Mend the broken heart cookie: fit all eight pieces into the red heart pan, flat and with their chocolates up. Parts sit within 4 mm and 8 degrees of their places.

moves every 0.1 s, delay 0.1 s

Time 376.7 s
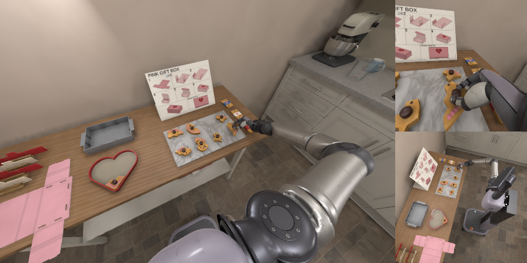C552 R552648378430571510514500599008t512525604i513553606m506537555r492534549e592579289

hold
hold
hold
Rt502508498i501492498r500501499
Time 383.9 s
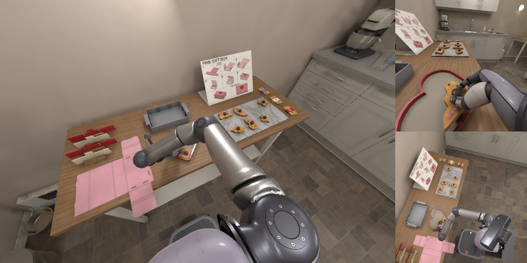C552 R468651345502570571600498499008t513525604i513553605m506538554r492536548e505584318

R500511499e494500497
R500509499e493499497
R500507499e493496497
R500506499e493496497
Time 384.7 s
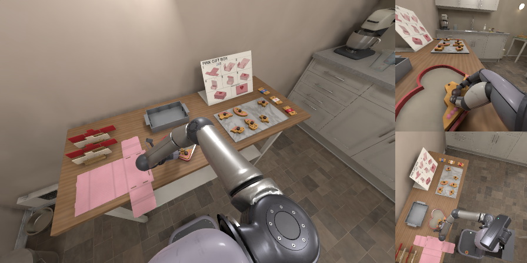C552 R469657344502570571600498499008t513525604i513553605m506538554r492536548e501583316

Re498500499
hold
hold
hold
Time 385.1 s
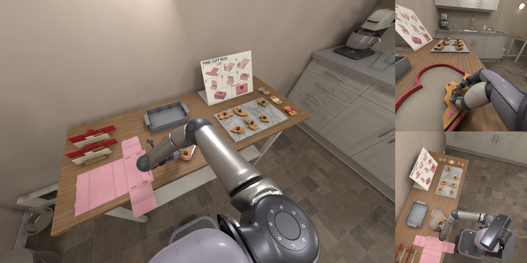C552 R469658344502570571600498499008t513525604i513553605m506538554r492536548e500583316

R500500499t501506499i501494499
R500501499t500502500i500498500
Rt500499500i500501500
Rt500498500i500502500
R500500500t500496500i500503500
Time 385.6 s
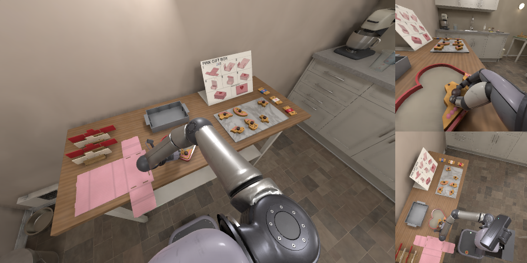C552 R469659344502570571600498499010t514524605i513554606m506538554r492536548e500583316

R500498500t499495500i500504500
R500494500t499493500i500507500m500500503r500499503
R500490499t499493500m500500505r500498505
R499484499t499497500i500503500m500500505r500498505e499485501
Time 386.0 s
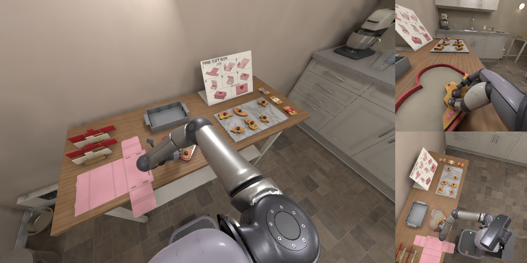C552 R469658344502570571600498499018t513518605i513560606m506538555r492535549e500583316

R501480499t500498500i500502500m499500505r500499504e499477501
R507475501500502500500i500502500m499499504r500500503e502470502
R517473504500505500500t500499500e505466503
R534474509500509500500e519467508
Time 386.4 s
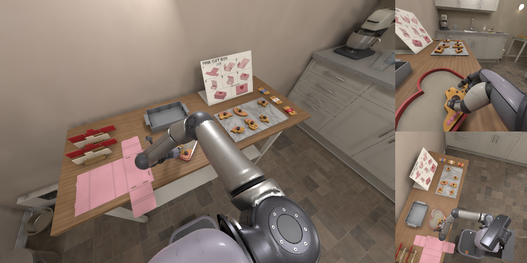C552 R470652344502570571600498498022t513515604i513563606m505537561r492534554e500577317

R550478513500512500500r500500501
R564484517500514500500
R573488519500516500500
R578493520500517500500
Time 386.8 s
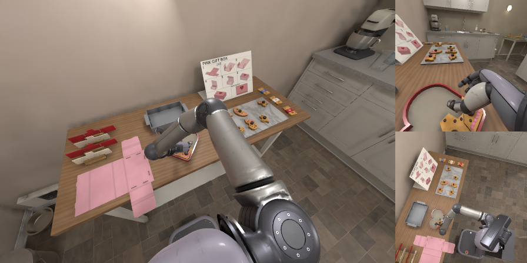C552 R486645349511570570599499486023t513515605i513564606m505537562r492534555e508568320

R579495520500517500500
R579497521500517500500
R580499520500517500500
R580500520500517500500
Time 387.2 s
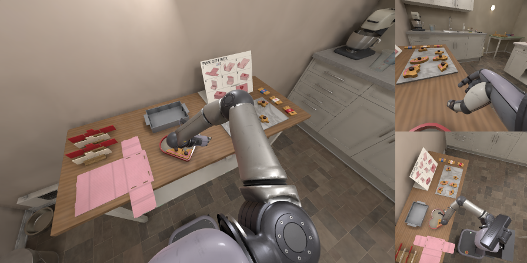C552 R508644355522570568596499470023t513515605i513564606m505537562r492534556e526563323

R580500520500517500500
R580501521500517500500
R580502521500517500500
R580503521500517500500
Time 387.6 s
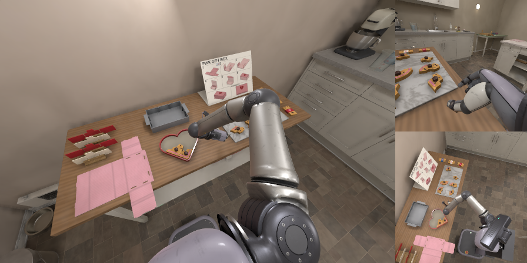C552 R537645362535571561587499451023t513515605i513564606m505537562r492534556e542562322

R578504520500516500500
R570504518501514500500
R558504514501512500500
R541503510501508500500
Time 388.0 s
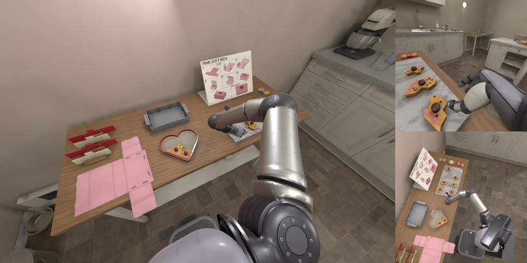C552 R561646369545571554578499437023t513515605i513564606m505537562r492534556e553564320

R527502506500506500500
R515501503
hold
hold
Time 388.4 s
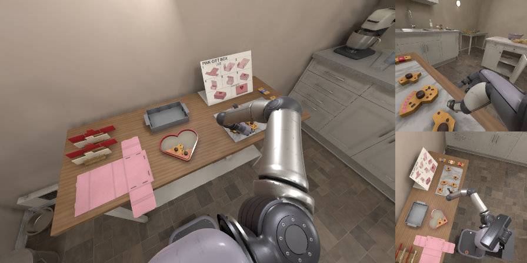C552 R570647371548571551573500432023t513515605i513564606m505537562r492534556e557566319

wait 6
R498499499
hold
hold
hold
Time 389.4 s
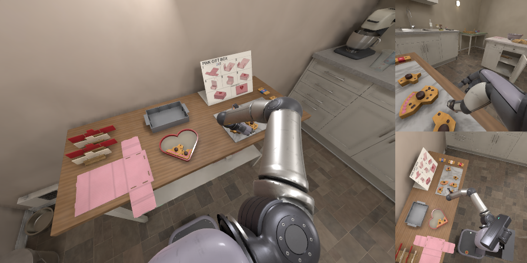C552 R570647371548571551573500432023t513515605i513564606m505537562r492534556e557566319

hold
R493500505
R487502510
R478506518501500500500
R473511522
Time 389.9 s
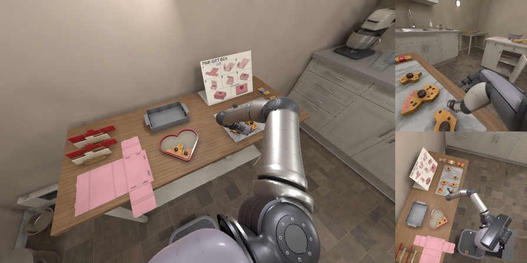C552 R569648372548571551573500432023t513515605i513564606m505537562r492534556e555567320

R474516521
R479519516t500503500i500497500
R487518509t500505499i500494499r500500499
R493516504t500503500i500497500r500500499
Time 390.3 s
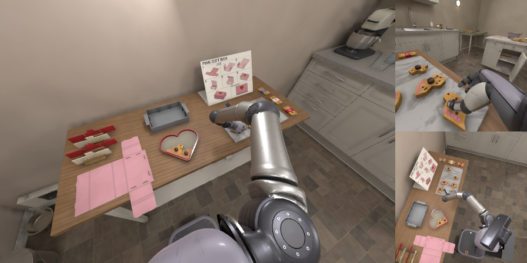C552 R562652379549571552573500432022t513515605i513563606m505537562r492534556e546573323

R498512500t500503500i500495499
R499509499t500502500i500496500r500500501
Rt500504500i500495500r500500501
R499503499t500504500i500496500
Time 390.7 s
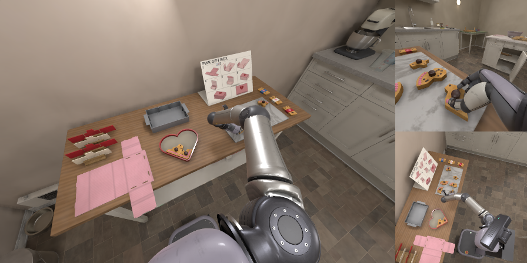C552 R560657380548571552573500432015t513519604i513558605m505536562r492534555e542578323

Rt500504500i500495500
Rt500504500i500495500
Rt500504500i499500500
Rt500503499i500496498r500500499
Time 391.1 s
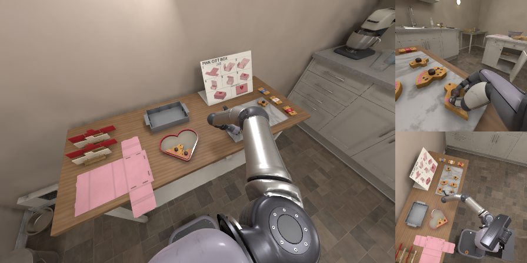C552 R560658380548571552573500432010t513523604i513554606m505536562r492534556e542579323

Rt500507498i501492497m500500498r500500498
R500499499r500500497
R500497499i501492498m500500497
R500493499m500500497r500500498
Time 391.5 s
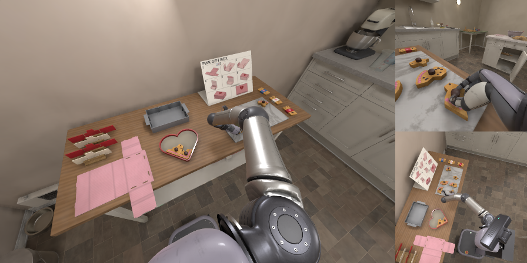C552 R560658380548571552573500432008t513524604i513553605m505537561r492534554e542579323

R500487499r500500498
R500481499i501493498m500500497r500500498
R500477499
R500475499m500500497r500500498
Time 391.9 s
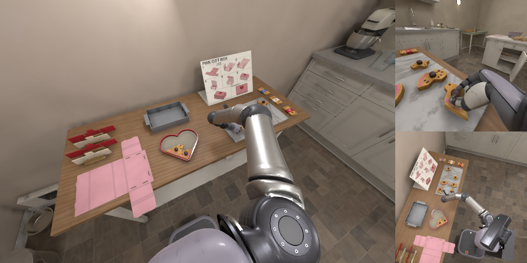C552 R560655380548571552573500432008t513524604i513552605m505537557r492534551e543576323

R499478499
R499483499
Rm500501498r500501499
hold
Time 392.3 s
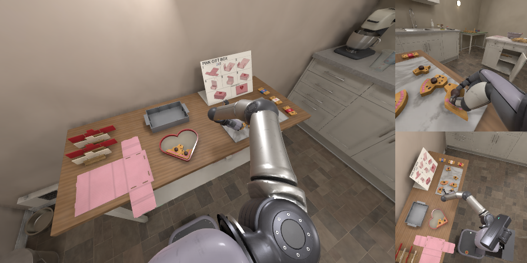C552 R560648380548571552573500432009t513524604i513552605m505537555r492534549e545571323

hold
Rr500501499
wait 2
B500497500
B500488500
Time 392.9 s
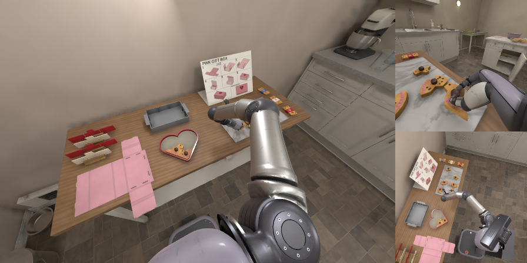C552 R560647380548571552573500432009t513524604i513552605m505538553r492536548e546571323

B500474500
B500461500
B500450500
B499442500
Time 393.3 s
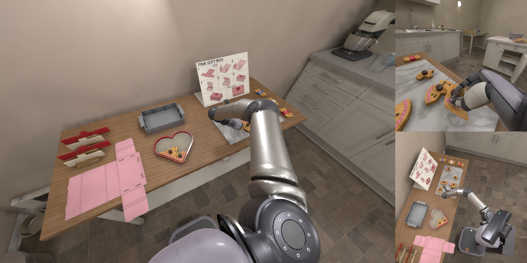C552 R560647380548570552573500432009t513524604i513552605m505538553r492536548e544571322

B499436499
B500434499
B500435500
B500440500
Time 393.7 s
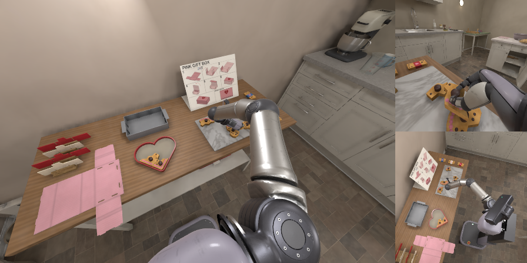C552 R560647380548571552573500432009t513524604i513552605m505538553r492536548e542571321

B500448500
B500458499
B499470500
B500483500
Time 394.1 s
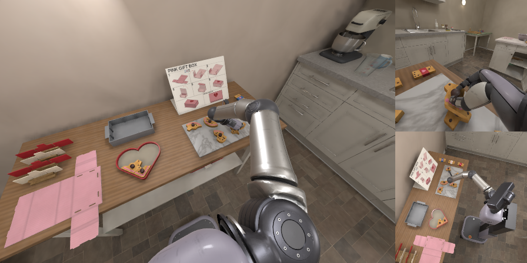C552 R559648380548571552573500432009t513524604i513552605m505538553r492536548e544571322

hold
hold
hold
hold
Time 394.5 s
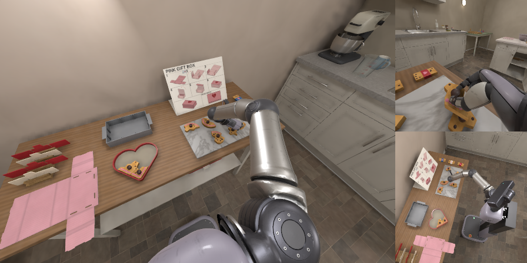C552 R560647380548571552573500432009t513524604i513552605m505538553r492536548e546571323

hold
hold
hold
hold
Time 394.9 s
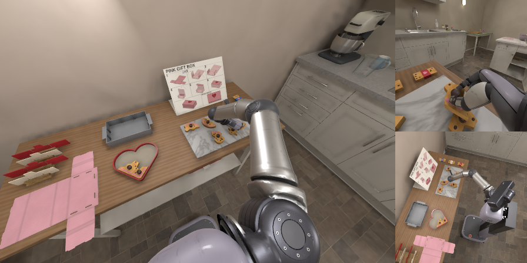C552 R560648380548571552573500432009t513524604i513552605m505538553r492536548e545571323

R494497496500496501500
R489496493500490502500
R480495489500483504500
R473495486499477505500
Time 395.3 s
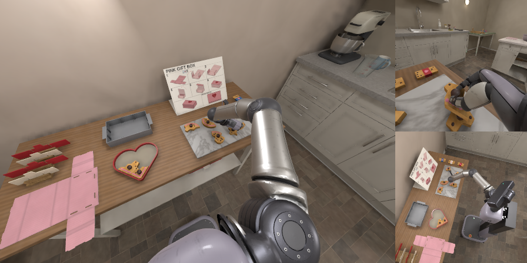C552 R558647379544571554577501436009t513524604i513552605m505538553r492536548e547569322

R467495483499471506500
R462494481498467506500
R459495480497465506500
R457495480497464506500
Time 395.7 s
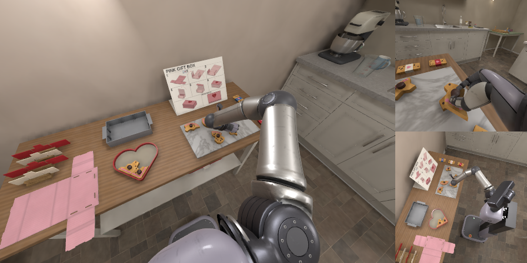C552 R549646376525574563591505458009t513524604i513552605m505538553r492536548e552562320

R457496480496464506500
R457496480496463506500
R457496481495463505500
R457496481495463504500
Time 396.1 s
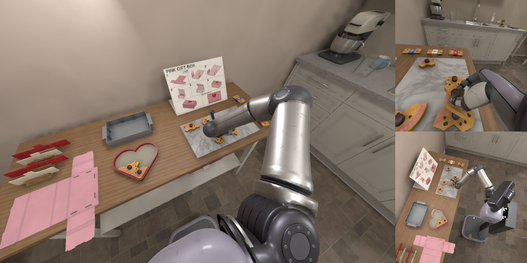C552 R533645369491577563599511501009t513524604i513552605m505538553r492536548e556556317

R456497482496463503500
R456497482496463502500
R456498482496463501500
R456498482497463501500t501508498i501494499
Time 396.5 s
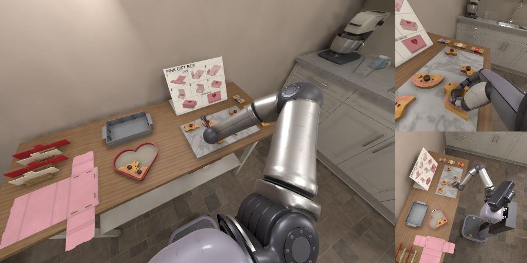C552 R520644364468579552592515535009t513524604i513552605m505538553r492536548e558553315

R455498483497463501500e503495497
R455498483498463501500
R454498483498462500500
R454498483499462500500
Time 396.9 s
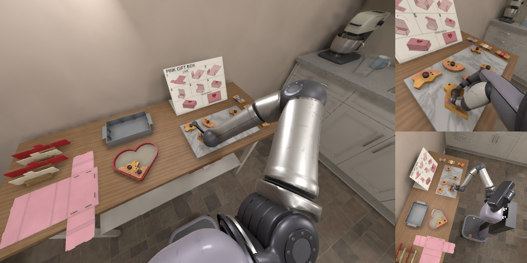C552 R503644357448580529567517572009t513525604i513553606m505538553r492536548e558551314

R454498483500462500500
R454498483500463501500
R453499483501463501500
R453499483501463501500
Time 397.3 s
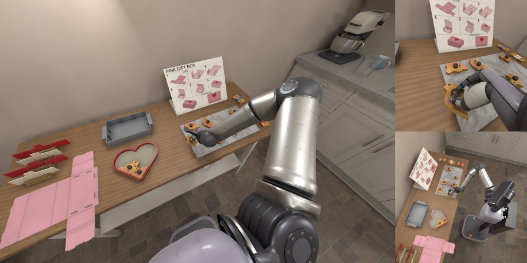C552 R489643352441580506533518593009t513525604i513553606m505538553r492536548e556550315

R453500483502462502500
R453500483502463502500
R453500483502463503500
R453500483503463504500
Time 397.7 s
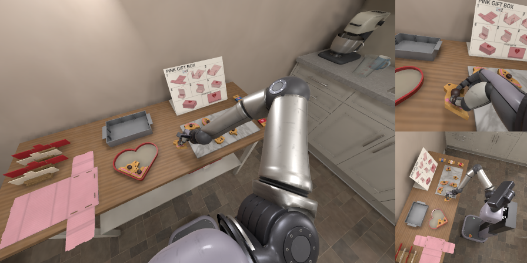C552 R474644346442580483493516598009t513525604i513553606m505538553r492536548e551551317

R453500483503463505500
R453501483502463505500
R453501483502463506500
R452502483501463506500
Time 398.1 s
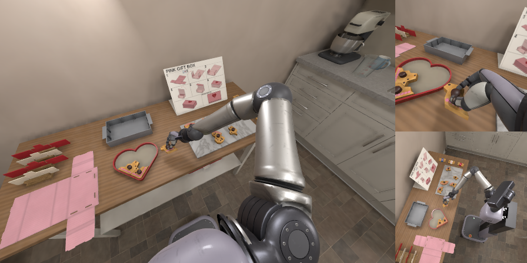C552 R459644340450578462453512588009t513525604i513553606m505538553r492536548e546556320

R452502483501464507500
R452503483500464507500
R452504483499464508500
R453506483498465508500
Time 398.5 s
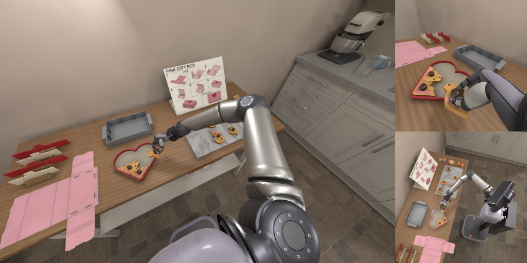C552 R445645334464575445422507562009t513525604i513553606m505538553r492536548e538567324

R458507484498468507500
R466508486498474506500
R477508489499481504500t501506498i501492497
R486507493499488503500
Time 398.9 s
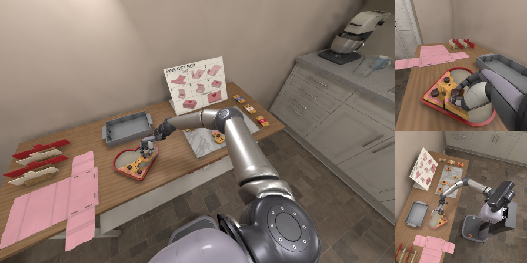C552 R433647329479572434405502532009t513525604i513553606m505538553r492536548e524580323

R493504496
R497502498500497501500
hold
hold
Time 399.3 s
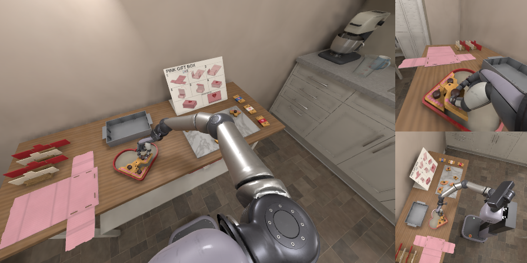C552 R430649328483571432403500524009t513524604i513552605m505538553r492536548e517585322

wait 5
R500500499
hold
hold
R501503498
R501507498499500500500
R501511498
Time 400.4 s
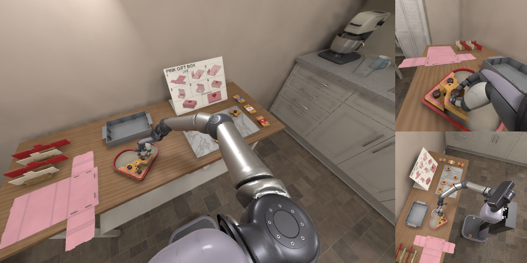C552 R430650328483571432403500524009t513524604i513552605m505538553r492536548e517585322

R500513499
R500512499
R500511499
R500508499
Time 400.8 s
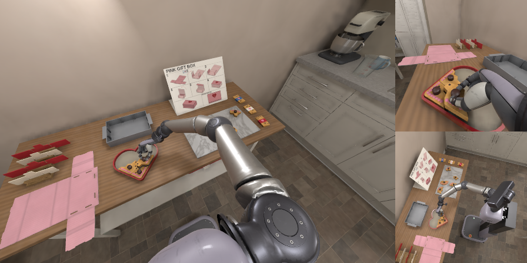C552 R431653328483570431403501524009t513524604i513552605m505538553r492536548e516588321

R500508498
R499507498
R499506497
R499506497
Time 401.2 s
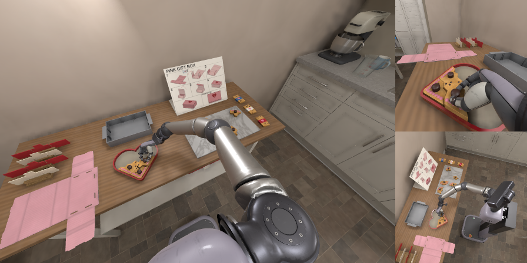C552 R430656328483570431403501524009t513524604i513552605m505538553r492536548e515590320

R499505497
R499504497
R499503498
hold
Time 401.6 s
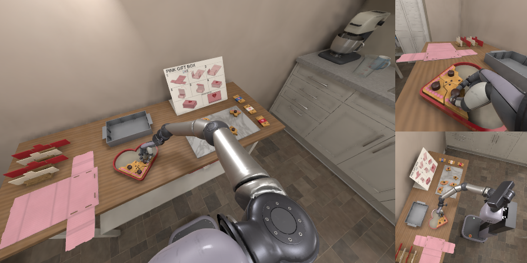C552 R430658328483570431403501524009t513524604i513552605m505538553r492536548e515591320

Rt500507499i501494499
hold
hold
hold
hold
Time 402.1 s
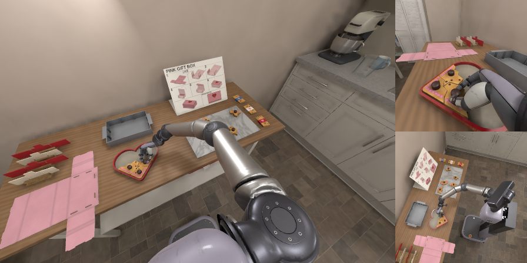C552 R430659328483570431403501524010t513524604i513553606m505538553r492536548e514592320

R500500499t500504499i501496499
R500501499t500500499i500501500
Rt500498500i500502500
Rt500497500i500503500
R500499498t500496500i500504500
R499498498t499494500i499508500m500500502r500499502
R499494499t499493500i499508500m500499505r500499504
R499490499t499497501i499507500m500498506r500499505
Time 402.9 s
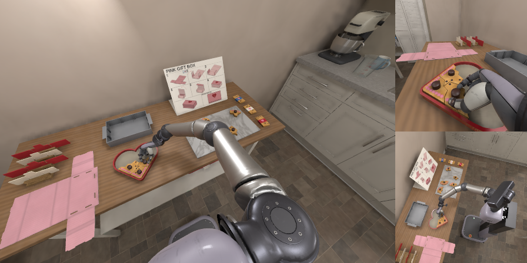C552 R430659327483570431403501524018t513518604i513559605m505538554r492535549e514592320

R500484499t500500501i500501500m500499506r500499505
R501480499500501500500t500499500i500502500m500500504
R507477503501505500500i500501500m500501503r500500502
R515476506501511499500r500500501
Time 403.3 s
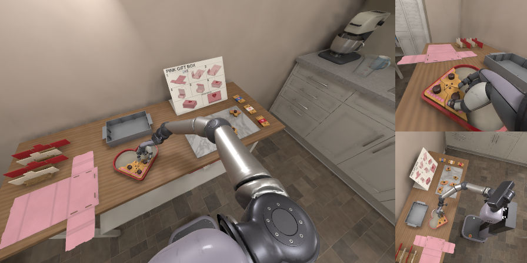C552 R430654328483570431403501525022t513516605i513564605m505536561r492534554e516589321

R529478512501518498500t500499500m500500501
R542480516501524497500
R554484521501529496500
R561487524501532495500
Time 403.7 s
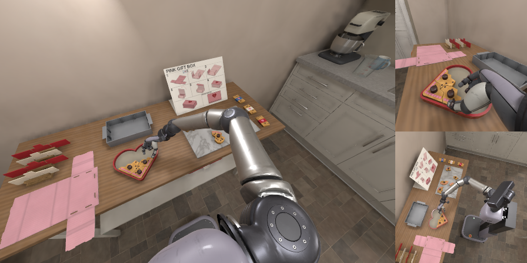C552 R439648332472572437410502543023t512515604i513564605m505537562r492534555e528580324

R564490526501534495500
R565493526500535496500
R565494526500535496500
R566496526499535496500
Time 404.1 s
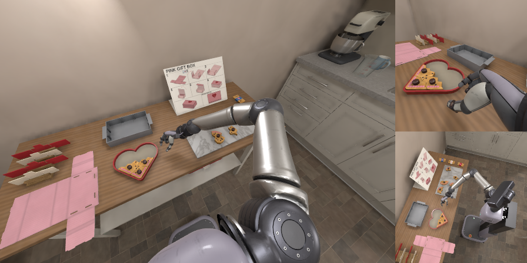C552 R456645340456574449428505570023t512515604i513564605m505537562r492534555e548570322

R566497526499535497500
R566498526499535497500
R565499526499535498500
R565499526499535498500
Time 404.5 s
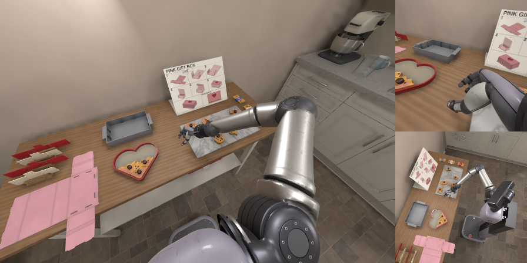C552 R479644350441576471465508593023t512515604i513564605m505537562r492534555e563563316

R565500527500535499500
R565500527500535499500
R564501526501535500500
R564501527501536500500e528508478
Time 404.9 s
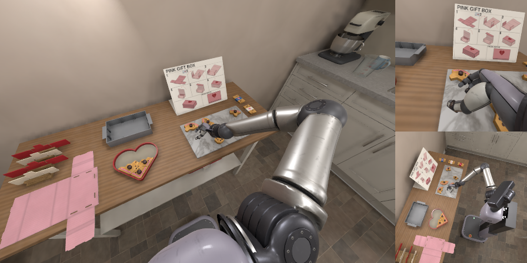C552 R500644360435576495503509600023t512515604i513564605m505537562r492534555e573560309

R564501526502536500500e524510480
R564501527502536500500e521511482
R563502526503535500500
R563502527503535500500
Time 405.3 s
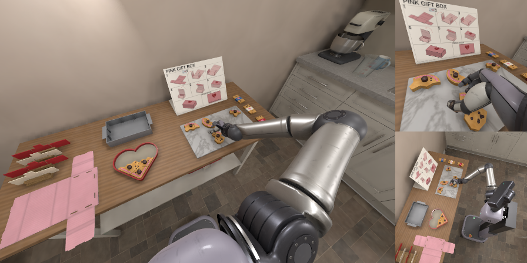C552 R517644368437575518536508593023t512515604i513564605m505537562r492534555e581563302

R563503527504535500500
R562503527505536500500
R562503527505536499500
R560504526505535499500
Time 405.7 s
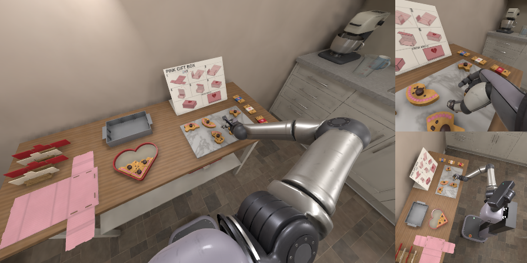C552 R540646379450573546572505569023t512515604i513564605m505537562r492534555e585566299

R553503524505531498500
R544503520504526498500
R531502515503519498500
R520501509502513499500
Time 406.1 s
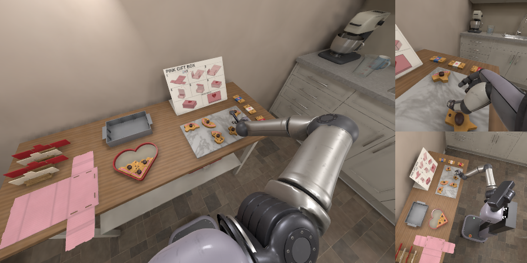C552 R558647387470572563591501542023t512515604i513564605m505537562r492534555e581567303

hold
R504499502
hold
R500499500
